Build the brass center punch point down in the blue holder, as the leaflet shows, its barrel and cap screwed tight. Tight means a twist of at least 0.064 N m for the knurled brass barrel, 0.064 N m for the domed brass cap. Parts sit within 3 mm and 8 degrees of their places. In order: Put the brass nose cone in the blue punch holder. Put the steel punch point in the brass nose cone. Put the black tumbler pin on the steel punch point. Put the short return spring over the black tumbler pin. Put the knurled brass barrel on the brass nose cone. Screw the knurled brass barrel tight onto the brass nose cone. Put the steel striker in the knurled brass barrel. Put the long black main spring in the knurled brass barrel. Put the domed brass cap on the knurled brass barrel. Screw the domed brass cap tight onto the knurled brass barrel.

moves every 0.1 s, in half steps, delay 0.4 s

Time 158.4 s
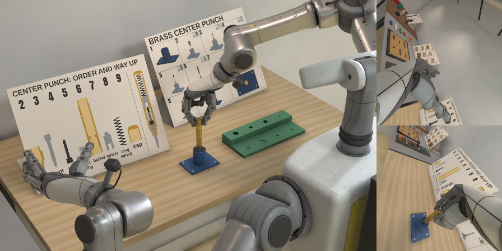C533 R508732618500600500401500511008t517540634i526567635m506561634r489544569e613656637 L435679505478493597597487521104t509510633i525388635m506387635r489387631e481751413

R500498500503616499500t501518493r500501497
R501498498503618499500t501518494r500501497
R501498498503618497500t500517494
R501498498502616496500t500516494i497488496m501496499r500501498e404522449
R501498498501616498500t500515494i498489496m501497499
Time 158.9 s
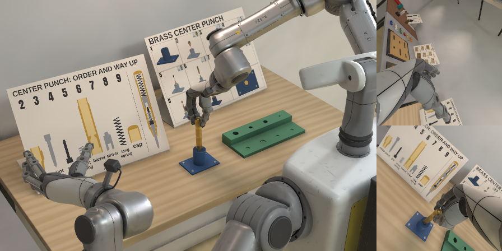C533 R508732618500600498441501581007t517540634i525566635m506561633r489544564e595637621 L434679505478493597597487521104t509510633i525388635m506387635r489387631e481751413

R503498499501616498500t500513495i498490496m501498499r500501499
R503500499501616498500t499512496i498491497m500499500
R501500498498616499500t499512496i497490497
R501500498498616499500t499514495i497489496e458566506
R502500501498616499500t499514495m500497499
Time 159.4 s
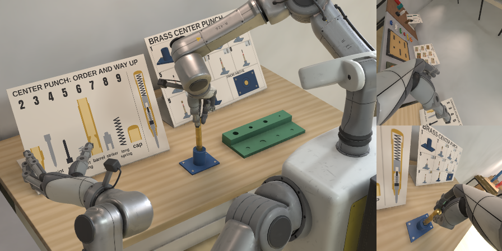C533 R507732618499600500541501591007t517540634i526567636m507560634r489546561e572639607 L434679505478493597597487521104t509510633i525388635m506387635r489387631e481751413

R502500501498616499500t499513495
R504500502497616501500t499513496
R504500500499614502500t499514495e523540544
R506498500499616502500t499515495
R504498502497616501500t499516495e555508551
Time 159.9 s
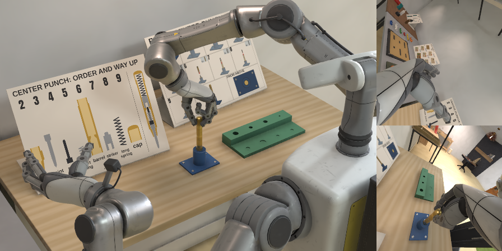C533 R507732618500600501599500511008t517539634i526566635m506561634r489546560e561654608 L434680505478493597597487521104t509510633i525388635m506387635r489387631e481751413

R504498502497616503500t499516495
R504498502497616503500t499515495
R506498500498618504500t499515495m500498499e604482556
R506498500498616504500t499514495
R506498500498616506500t498513495i499490497m500499499
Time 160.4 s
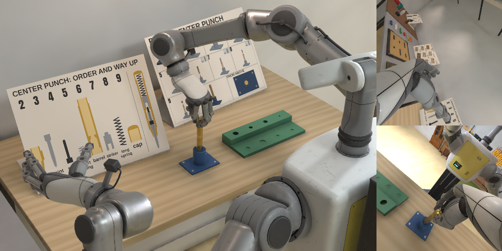C533 R507732619501600502560501420008t517539634i525566635m506561634r489546560e568662620 L434679505478492597597487521104t509510633i525388635m506387635r489387631e481751413

R505498498498616506500t498513495m500499500
R505496498498618504500t498513495
R503496497498616504500t498515495i497489497m500498500e556426474
R503498497500616504500t498515495i497489496m500497499
R504498495501616503500t498515495
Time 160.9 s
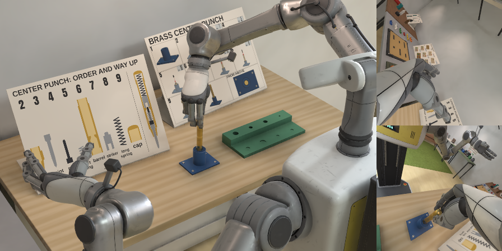C533 R507732619502600501461502408008t517539634i526566635m506561634r489546560e593654631 L435679505478492597597487521104t509510633i525388635m506387635r489387631e481751413

R503498497501604503500t498514495
R501496498501578503500t498514495i498492497
R502496501502556501500t498515495e470458442
R504498502502532501500t498515495m500495498
Rt498515495m500493497
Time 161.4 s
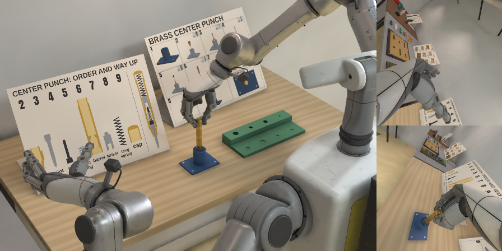C533 R508732618501600499401501487008t517539634i526565635m506562635r489546560e604633621 L435679505478492597597487521104t509510633i525388635m506387635r489387631e481751413

Rt498515495
Rt498515495
Rt498512496i499494498m500494497
R503498499t499504499i500498499m500498499
Rt500499500i500501500m500501500
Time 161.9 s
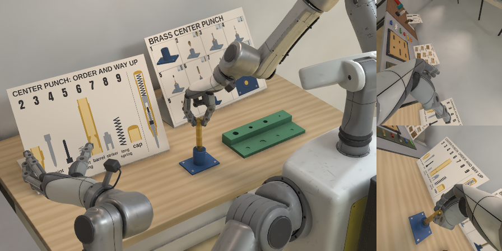C533 R508732618500600499405500531009t517539634i526564635m507564636r489546560e599624609 L434679505478492597597487521104t509510633i525388635m506387635r489387631e481751413

R504498502500498500500
R504498502500494500500t500499500i499501500m500501500
R502498501500480500500i500501500m500501500
R503500499500462500500t500498500i500503500m500504500
R503500499500432500500t500497499i500504500m500505500
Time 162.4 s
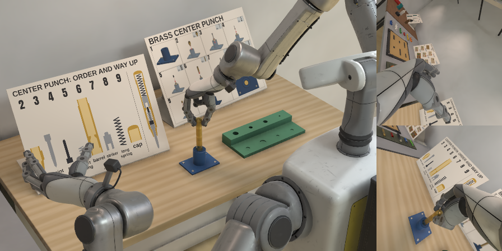C533 R508732618500600500405500530012t516537634i526565635m507565636r489546560e599624609 L434679505478492597597487521104t509510633i525388635m506387635r489387631e481751413

R504498502500406500500i500503500m500504500
R503498503499392502500i500501500m500501500e502570564
R501498503497388501500i500498500e489590569
R502500501498388499500i500497500e472606566
R505502504499388497500i500498500r500500501
